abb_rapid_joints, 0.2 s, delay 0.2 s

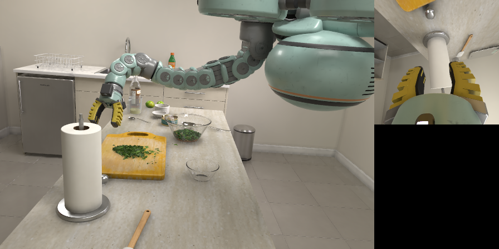R joints -51 24 -1 10 40 -32 -66, 431 508 206, -43 51 -74, -78 -63 1, 48. Torso joints 738. Camera -409 993 504, 67 -68 -29, -70 -71 7
MoveAbsJ [-50.9,23.5,-0.9,10.0,40.4,-32.4,-66.3], vmax, fine, tool0;
g_MoveTo 47.5;
Set_torso [738.1];

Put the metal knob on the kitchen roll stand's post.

MoveAbsJ [-54.7,23.6,2.0,10.1,42.7,-32.7,-66.3], vmax, fine, tool0;
g_MoveTo 46.1;
Set_torso [715.9];
